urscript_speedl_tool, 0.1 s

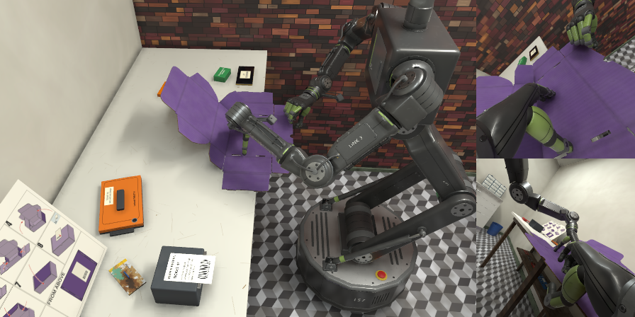R 183 908 1153, -43 74 -52, -48 -67 -56, 30, tips 16 16 107, 16 78 107, 6 44 74, -10 40 66, -22 39 59. L 6 896 1062, -2 100 3, -9 3 -100, 96, tips 15 12 122, 21 -105 125, 4 -107 125, -13 -107 122, -28 -104 102. Base. Camera 1711, -2 68 73, 100 2 0

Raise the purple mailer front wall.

speedl(in_tool([-0.072, 0.061, 0.016, 0.04, -0.01, 0.00]), a=5) # right
rq_move(175) # right
set_thumb([0.000, 0.000, 0.000]) # right
set_index([0.000, 0.000, 0.000]) # right
set_middle([0.000, 0.000, 0.000]) # right
set_ring([0.000, 0.000, 0.000]) # right
set_little([0.000, 0.000, 0.000]) # right
speedl(in_tool([0.000, 0.000, 0.000, 0.00, 0.00, 0.00]), a=5) # left
rq_move(24) # left
set_thumb([0.000, 0.000, 0.000]) # left
set_index([0.000, 0.000, 0.000]) # left
set_middle([0.000, 0.000, 0.000]) # left
set_ring([0.000, 0.000, 0.000]) # left
set_little([0.000, 0.000, 0.000]) # left
set_base([0.000, 0.000, 0.00])
